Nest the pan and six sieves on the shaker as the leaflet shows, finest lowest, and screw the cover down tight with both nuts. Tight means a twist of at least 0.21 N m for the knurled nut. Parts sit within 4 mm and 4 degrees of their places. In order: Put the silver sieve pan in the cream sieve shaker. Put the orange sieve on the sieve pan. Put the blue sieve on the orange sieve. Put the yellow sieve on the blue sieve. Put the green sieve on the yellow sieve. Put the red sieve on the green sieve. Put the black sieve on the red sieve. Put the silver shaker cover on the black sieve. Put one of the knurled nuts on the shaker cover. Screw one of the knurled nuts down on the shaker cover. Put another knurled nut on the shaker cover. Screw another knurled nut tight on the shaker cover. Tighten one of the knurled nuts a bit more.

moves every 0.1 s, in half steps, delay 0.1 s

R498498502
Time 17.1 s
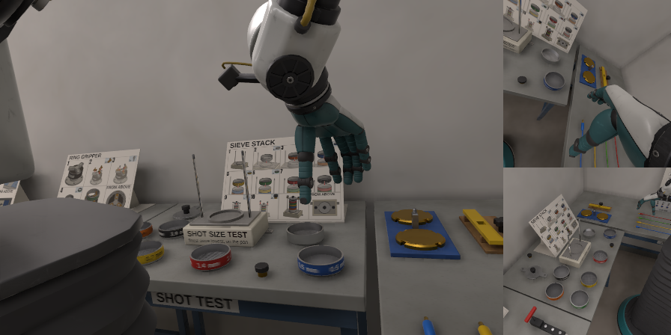C510 R522530368500600500562500578096t515488623i521606624m504606625r487607622l472604602e529429292

Rt500499499i500502499
Rt500492497i500509496m500505498r500503499
Rt498485492i500516491m500513493r500510495l499505497
Rt499480487i500521485m500518487r500515490l499511492
Rt500484487i500514488m500517486r500516488l498517485
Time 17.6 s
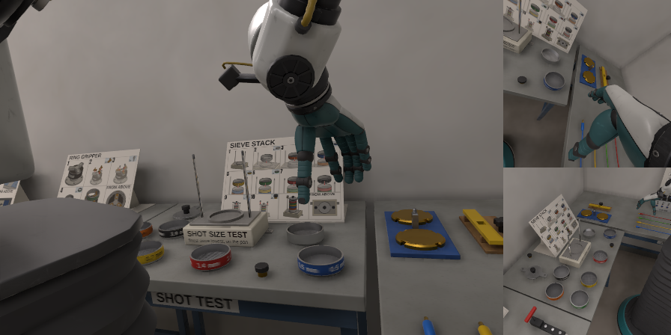C510 R522530368500600500562500578096t515480620i521612622m504612623r487611620l472606602e529429292

Rt500491492i500510490m500512490l499513488
Rt501496495i500506494r500508493
Rr500506495l499504495
Ri500501499l499503496
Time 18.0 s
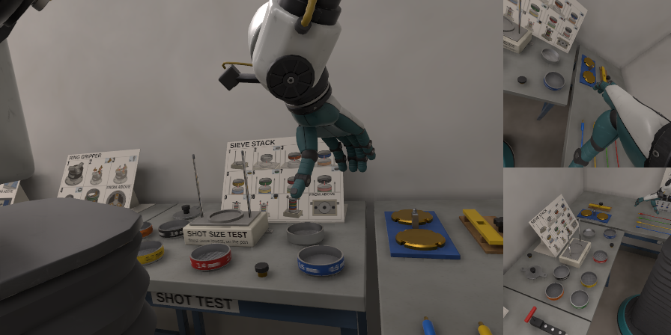C510 R522530368500600500562500578096t514464607i521629608m504630609r487627608l470622588e529429292

hold
R500496500
R504496500498500498500
R510496498498498496500
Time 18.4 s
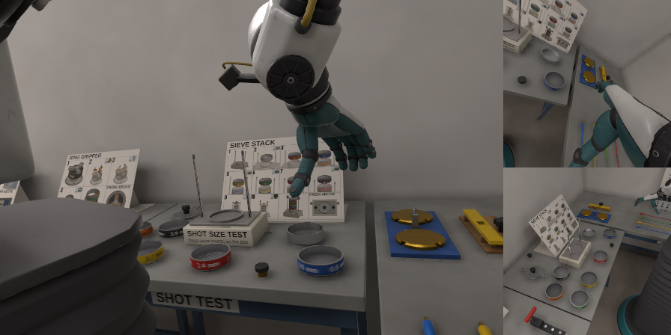C510 R522530368500600500562500578096t515464606i521630607m504630608r487631604l470623586e529429291

R516496499496498494500
R520496497496498494500
R524494497494498492500
R530494495494498492500
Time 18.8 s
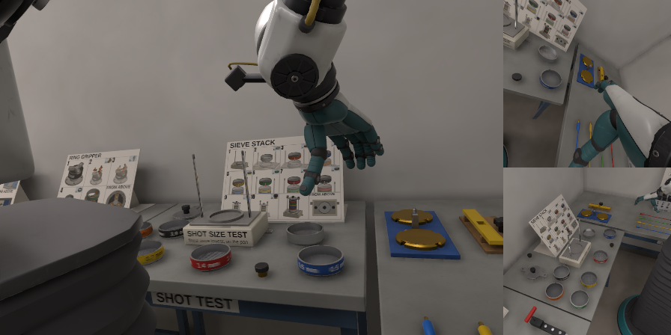C510 R526530367503600498561499579096t515464606i521630607m504630608r487631604l470623586e529430290

R534494492492496492500
R539494490492496492500
R543492488490496490500
R545492486488494489500
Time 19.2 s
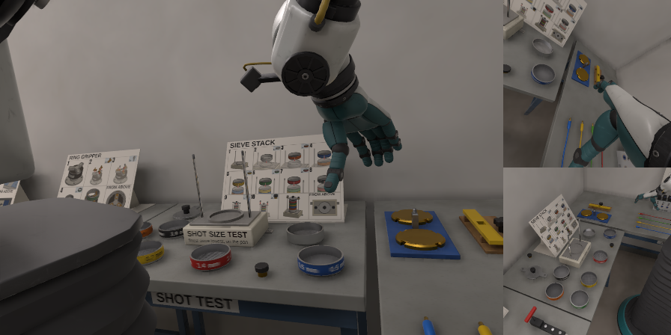C510 R533529365509599493559500580096t515464606i521630607m504630608r487631604l470623586e529431286

R547492482488494489500
R549492480488494489500
R551492476486494489500
R553492474484492491500
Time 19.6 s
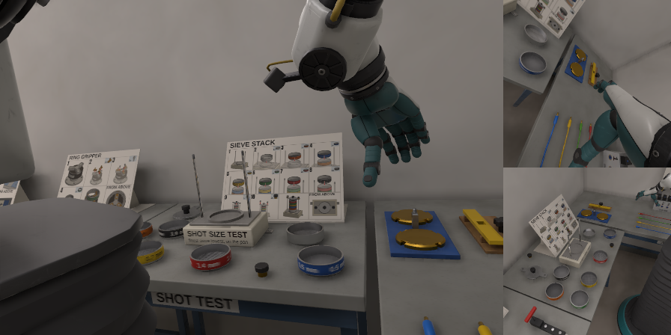C510 R544528361517598486556502583096t515464606i521630607m504630608r487631604l470623586e529434281

R553492472484492491500
R552492468484492493500
R550494466482490495500
R550496464482488495500
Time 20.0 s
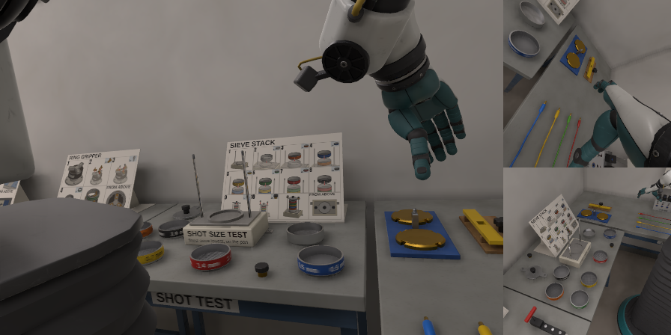C510 R556527355523594477552508585096t515464606i521630607m504630608r487631604l470623586e529438275

R548498464484488497500
R546498462484486499500
R544500460484484501500
R540502460484482501500
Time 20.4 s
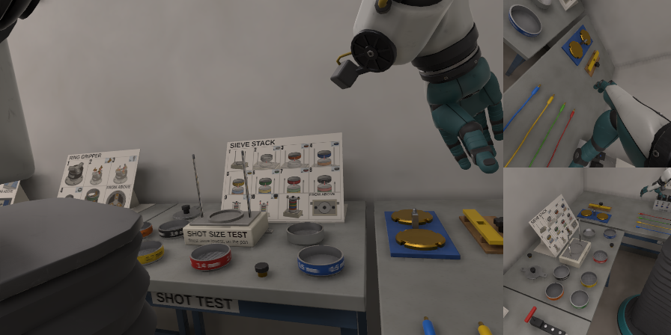C510 R567527346527591468544518588096t515464606i521630607m504630608r487631604l470623586e528443269

R536506460486482503500
R532508461488480505500
R530510463490478508500
R526512465492476508500
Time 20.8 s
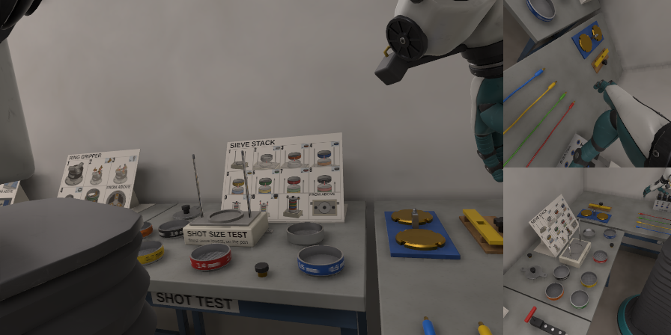C510 R575529337529588463531528591096t515464606i521630607m504630608r487631604l470623586e528450263

R522514467494474508500
R517516471496474508500
R517518475498472508500
R513520479500470508500
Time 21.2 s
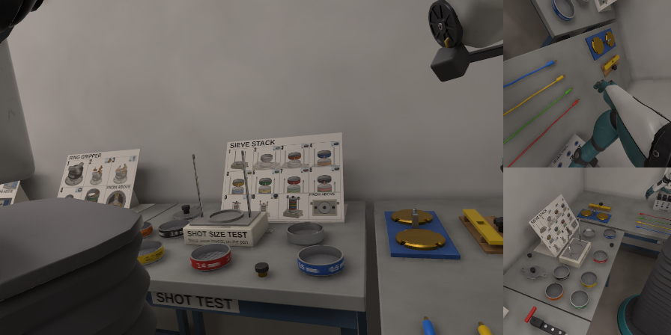C510 R581532330531588464512534593096t515464606i521630607m504630608r487631604l470623586e527458258

R511520482504470506500
R507520486508468506500
R504520490510468506500e495546488
R502520496510468504500e494532492
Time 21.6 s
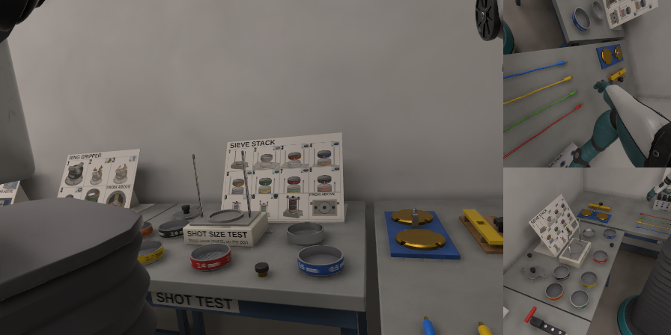C510 R584537327533591473490531594096t515464606i521630607m504630608r487631604l470623586e526467255

R500520500512470503500e494534494
R498520504514470501500e494540496
R498516506516470499500e496538498
R498518510518472499500
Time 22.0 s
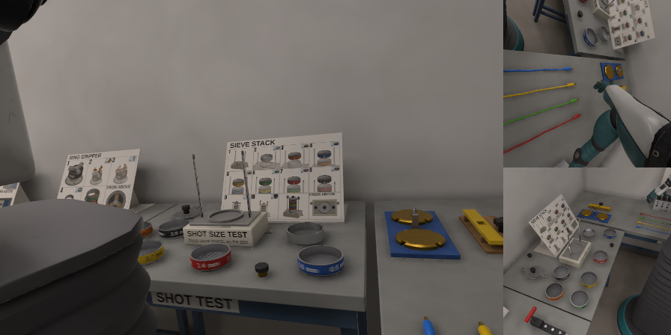C510 R584542327535593490468522592096t515464606i521630607m504630608r487631604l470623586e525473254

R497516514520474497500
R495514516520474495500
R495510516518476495500
R495508518520478493500
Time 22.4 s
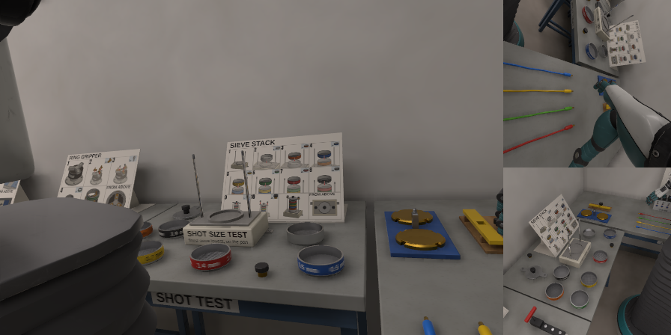C510 R584546330537592510450511586096t515464606i521630607m504630608r487631604l470623586e524481254

R495508520520480493500
R495506518518482493500
R495504520518482493500
R497500518518484491500
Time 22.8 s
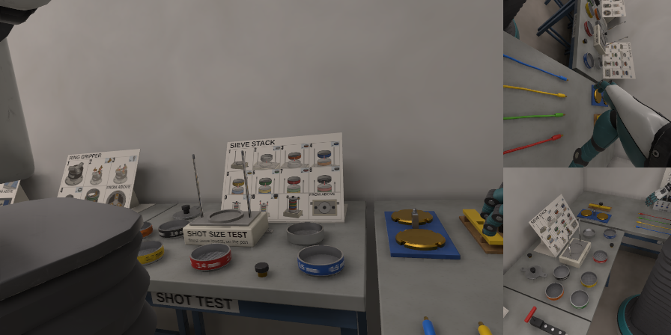C510 R584548335538588528438502579096t515464606i521630607m504630608r487631604l470623586e523487255

R495500518518486491500
R495500516516490493500
R495500516514492495500
R497498514510492494500
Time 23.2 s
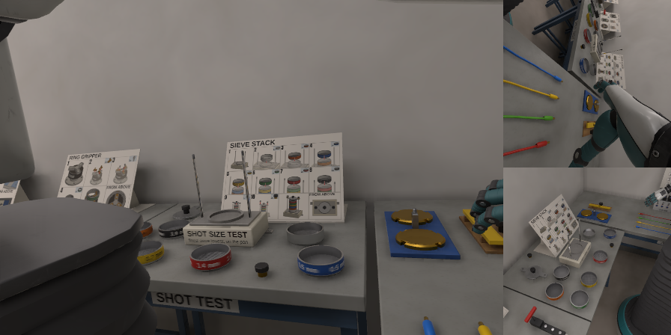C510 R583549339540581543430496572096t515464606i521630607m504630608r487631604l470623586e522491255

R497496512510492494500
R498496510508494494500
R498498508506496496500
R498498506504498496500
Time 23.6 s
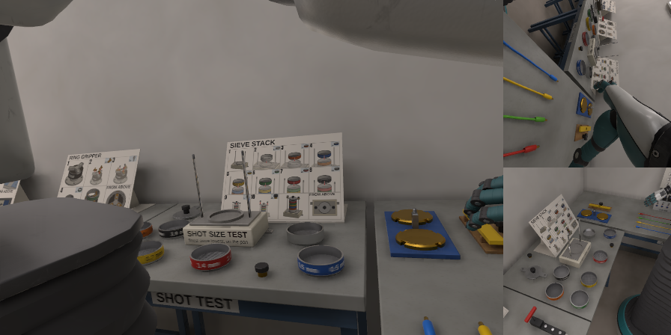C510 R583549342540576551426493567096t515464606i521630607m504630608r487631604l470623586e522493256

hold
hold
hold
hold
R496494502
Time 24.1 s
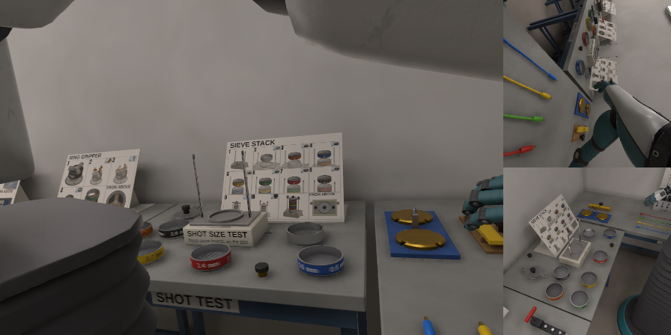C510 R583549343541574553426493567096t515464606i521630607m504630608r487631604l470623586e522494257

hold
R496494502
hold
hold
hold
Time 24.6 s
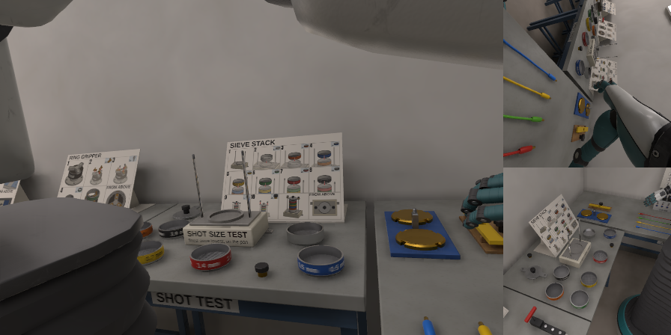C510 R583548343541574553426493567096t515464606i521630607m504630608r487631604l470623586e522493256

B500501503
B500502511
B500505522
R496496502500500500500 B500508534
B500510546
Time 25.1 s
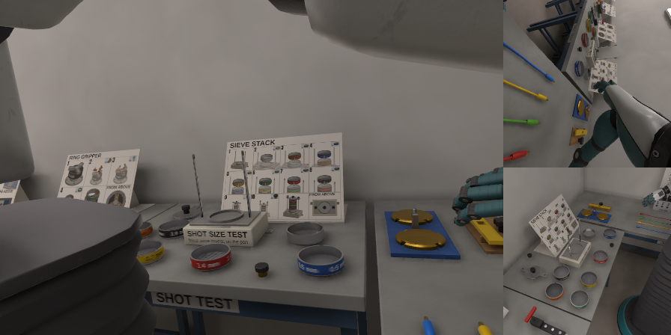C510 R582548348539574555424493564096t515464606i521630607m504630608r487631604l470623586e523493260

R496496504 B500512556
B499514565
B499516570
B499517576
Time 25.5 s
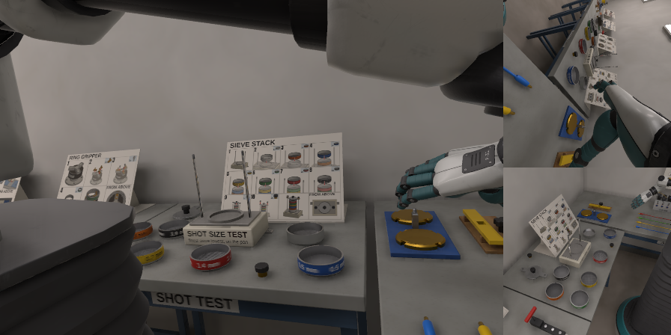C510 R572548376530574560415493552096t515464606i521630607m504630608r487631604l470623586e528493280

B499517580
B499518581
B500518581
B500517577
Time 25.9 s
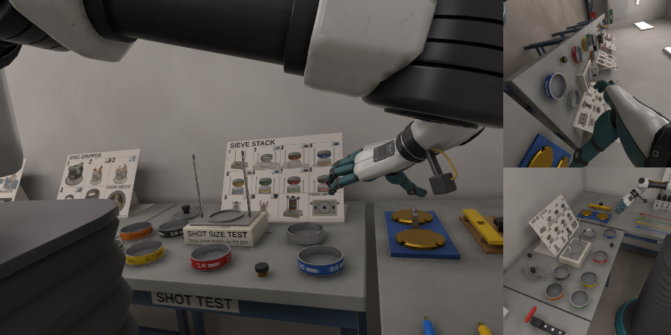C510 R551548414516574565405493531096t515464606i521630607m504630608r487631604l470623586e530493310

B499516573
B499515566
B499513559
B500511550
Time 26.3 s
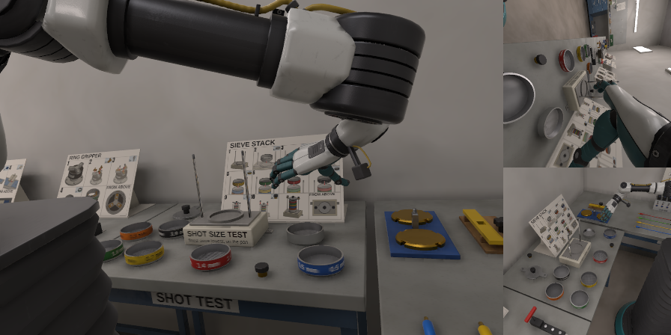C510 R524548444501574567401493510096t515464606i521630607m504630608r487631604l470623586e525493338

B500508538
B500506527
B500503515
hold
